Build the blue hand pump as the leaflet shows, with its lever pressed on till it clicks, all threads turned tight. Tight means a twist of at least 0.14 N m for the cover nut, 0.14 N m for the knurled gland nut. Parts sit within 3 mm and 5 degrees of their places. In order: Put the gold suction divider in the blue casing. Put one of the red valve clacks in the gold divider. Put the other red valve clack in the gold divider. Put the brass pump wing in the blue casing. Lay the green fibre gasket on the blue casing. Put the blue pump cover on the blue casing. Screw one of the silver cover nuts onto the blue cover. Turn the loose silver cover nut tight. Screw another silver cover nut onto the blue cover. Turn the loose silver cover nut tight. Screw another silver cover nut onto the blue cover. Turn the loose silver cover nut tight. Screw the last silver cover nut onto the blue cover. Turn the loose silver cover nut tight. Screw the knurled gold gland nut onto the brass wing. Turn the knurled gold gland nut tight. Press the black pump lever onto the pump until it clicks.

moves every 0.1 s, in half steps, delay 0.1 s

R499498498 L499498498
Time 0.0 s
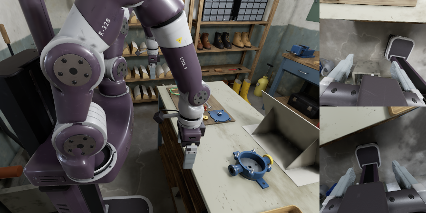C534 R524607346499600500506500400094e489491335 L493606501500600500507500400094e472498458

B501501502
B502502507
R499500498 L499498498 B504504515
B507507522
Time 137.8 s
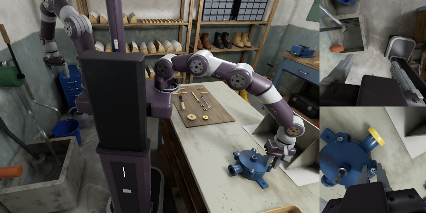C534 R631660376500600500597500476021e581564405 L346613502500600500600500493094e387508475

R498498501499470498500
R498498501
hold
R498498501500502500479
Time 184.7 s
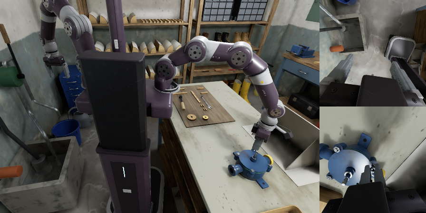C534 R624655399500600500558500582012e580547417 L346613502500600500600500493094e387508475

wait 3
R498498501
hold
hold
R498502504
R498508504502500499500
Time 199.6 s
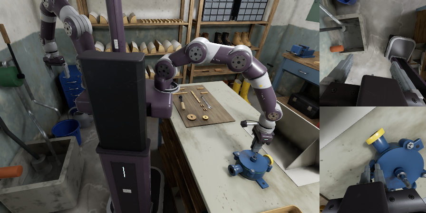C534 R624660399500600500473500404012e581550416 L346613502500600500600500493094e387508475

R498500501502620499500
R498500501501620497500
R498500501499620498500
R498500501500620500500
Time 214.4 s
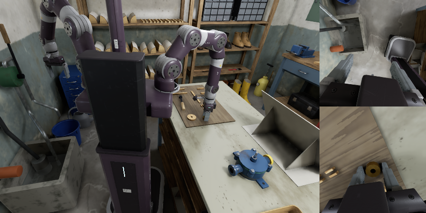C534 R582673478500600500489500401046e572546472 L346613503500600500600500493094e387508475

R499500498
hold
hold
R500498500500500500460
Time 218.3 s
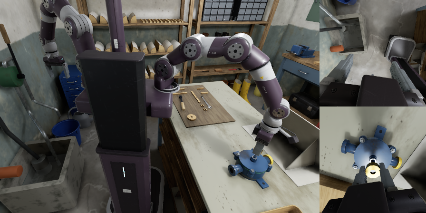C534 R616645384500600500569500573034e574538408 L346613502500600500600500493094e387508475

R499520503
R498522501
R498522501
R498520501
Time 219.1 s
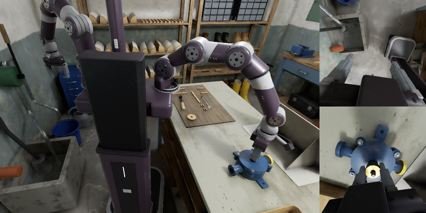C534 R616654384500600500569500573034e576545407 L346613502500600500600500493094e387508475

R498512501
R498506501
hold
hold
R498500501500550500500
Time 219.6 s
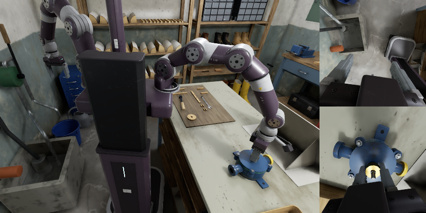C534 R616656384500600500569500573034e576547407 L346613502500600500600500493094e387508475

R498500501500600500500
R498500501500622500500
R498500501500624500500
R498500501499624498500
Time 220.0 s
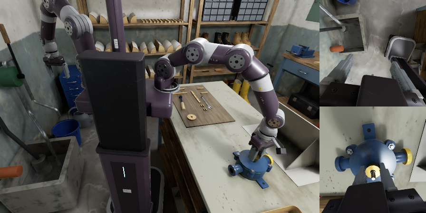C534 R616656384500600500597500525034e576547407 L346613502500600500600500493094e387508475

R499500503499624498500
R499500503501624497500
R499500503501624497500
R498500501501626497500
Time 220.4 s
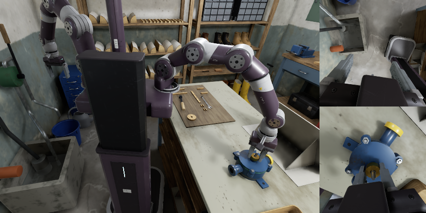C534 R616656384499600500580501440034e576547407 L346613502500600500600500493094e387508475

R498500501499626498500
R498500501499624498500
R498500501499624498500
R498500501499624498500
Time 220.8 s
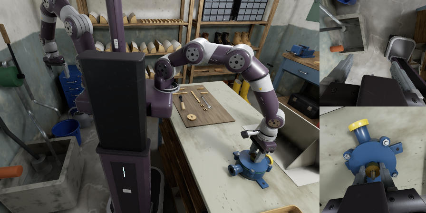C534 R616656384500600501502501400034e576547407 L346613502500600500600500493094e387508474

R498500501499624498500
R498500501499624498500
R498500501499624498500
R498500501499624498500
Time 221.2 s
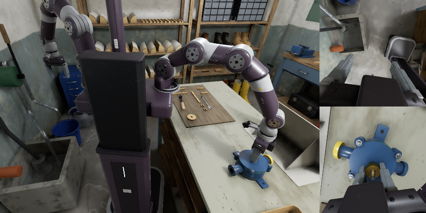C534 R616656384500600501423500436034e576547407 L346613502500600500600500493094e387508474

R498500501499624498500
R498500501499624498500
R498500501499624498500
R498500501499626498500
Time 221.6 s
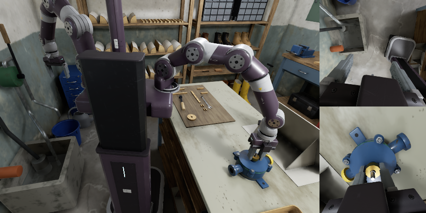C534 R616656384500600500402500520034e576547407 L346613502500600500600500493094e387508474

R498500501499624498500
R498500501499624498500
R498500501499624498500
R498500501499624498500
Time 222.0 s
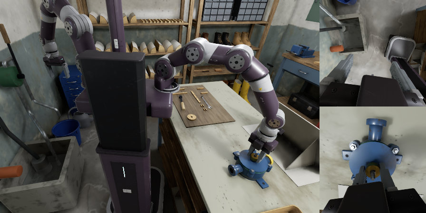C534 R616656384499600501445499584034e576547407 L346613502500600500600500493094e387508475

R498500501499616498500
R498500501499576498500
hold
hold
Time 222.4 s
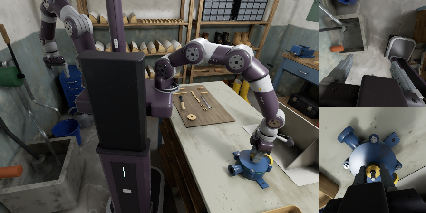C534 R616656384500600501529499596034e576547407 L346613502500600500600500493094e387508474

hold
R498500501498490501510
R498500501498478501509
R500500500499462498500
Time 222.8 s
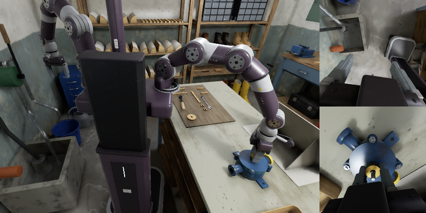C534 R616657384499600501529500596044e576548407 L346613502500600500600500493094e387508474

R501498502499446498500
R499498503500418500500
R498498501498392501500
R500498500498380501500
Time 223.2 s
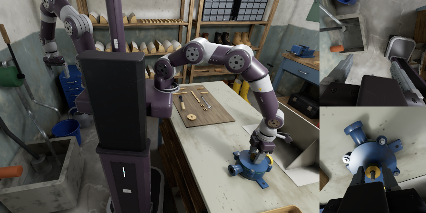C534 R616657384500600500490500599043e576547407 L346613502500600500600500493094e387508474

R500498500500376500500
R501498502500374500500
R498498501500376500500
R498498501498376501500
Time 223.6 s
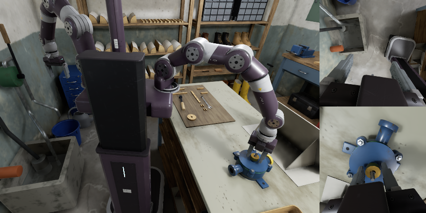C534 R616657384500600500417500555043e576547407 L346613502500600500600500493094e387508474

R498498501499376503500
R499498503499376503500
R501498502501376502500
R500498500500376500500
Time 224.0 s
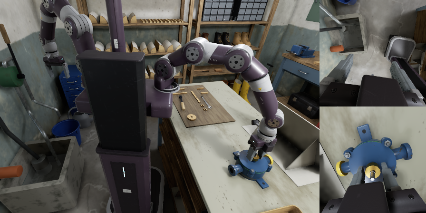C534 R616657384500600500405500469043e576547407 L346613502500600500600500493094e387508474

R498498501500376500500
R498498501500376500500
R499498503498376501500
R498498501498376501500
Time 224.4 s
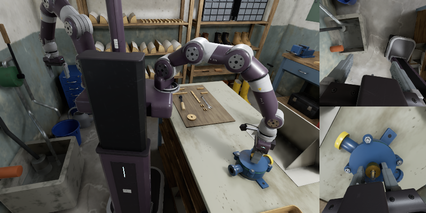C534 R616657384500600500455500411043e576547407 L346613502500600500600500493094e387508474

R499498503498376501500
R500498500499376503500
R500498500498376501500
R498498501500376500500
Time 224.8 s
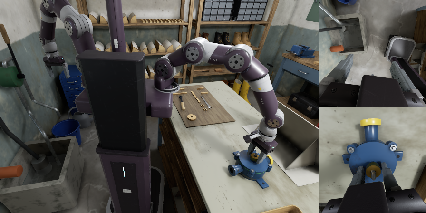C534 R616657384500600500552500414043e576547407 L346613502500600500600500493094e387508474

R498498501500374500500
R499498503498376501500
R499498503498384501500
R498498501500426500500
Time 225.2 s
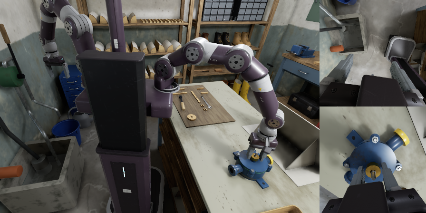C534 R616656384500600500599500488043e576547407 L346613502500600500600500493094e387508474

R500498500500470500500
hold
hold
R498500501500502500487
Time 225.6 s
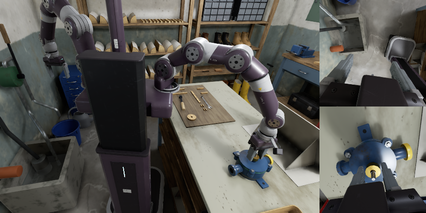C534 R616656384500600500598500521043e576547407 L346613502500600500600500493094e387508474

hold
hold
hold
R498498501500508500494
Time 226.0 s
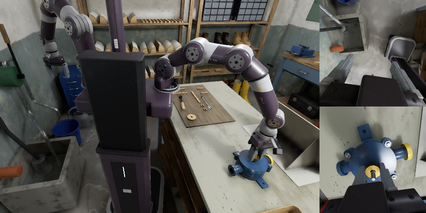C534 R616656384500600500598500520034e576547407 L346613502500600500600500493094e387508474

R498498501500548500500
R498498501500592500500
R498498501500616500500
R498498501499620498500
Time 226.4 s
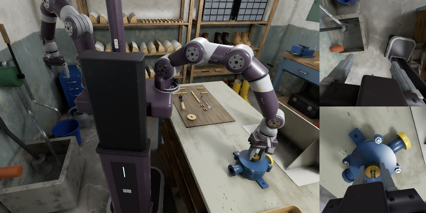C534 R616657384500600500597500477034e576547407 L346613502500600500600500493094e387508474

R498498501501620497500
R498498501501620497500
R498498501499622498500
R498498501499620498500
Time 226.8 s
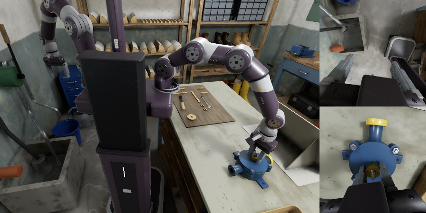C534 R616657384500600501545501410034e576547407 L346613502500600500600500493094e387508474

R498498501499620498500
R498498501499620498500
R498498501499620498500
R498498501499622498500
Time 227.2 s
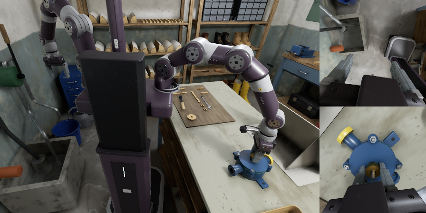C534 R616657384500600501460500408034e576547407 L346613502500600500600500493094e387508474

R498498501499622498500
R498498501499622498500
R498498501499620498500
R498498501499620498500
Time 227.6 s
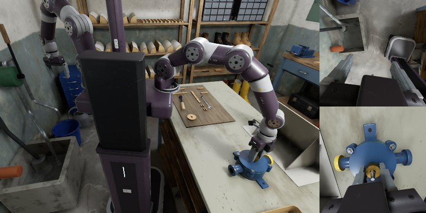C534 R616657384500600500404500472034e576547407 L346613502500600500600500493094e387508474

R498498501499620498500
R498498501499620498500
R498498501499620498500
R498498501499620498500
